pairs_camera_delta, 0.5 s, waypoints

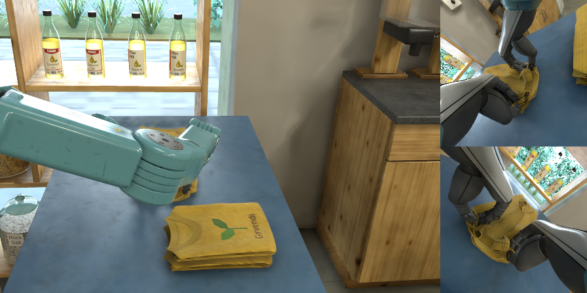R -85 107 1123, -5 88 47, -20 -47 86, 1, tips 17 43 120, 21 59 123, 4 60 123. L -191 110 1104, -3 88 47, -49 39 -78, 1, tips 17 -44 120, 21 -59 123, 4 -60 122. Base. Camera 1417, 5 -89 -45

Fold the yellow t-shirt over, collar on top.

R: position x=-1 y=+1 z=+6 rotation rx=-0.1 ry=+0.0 rz=+0.0 grip=-1 thumb thumb_x=+2 thumb_y=+18 thumb_z=-8 index index_x=-1 index_y=-18 index_z=-6 middle middle_x=+1 middle_y=-10 middle_z=-2 | L: position x=+2 y=+1 z=+6 rotation rx=+0.0 ry=-0.1 rz=+0.0 grip=-1 thumb thumb_x=+1 thumb_y=-15 thumb_z=-6 index index_x=-1 index_y=+14 index_z=-5 middle middle_x=+0 middle_y=+7 middle_z=-1 | base forward=+0 left=+0 turn_left=+0.0
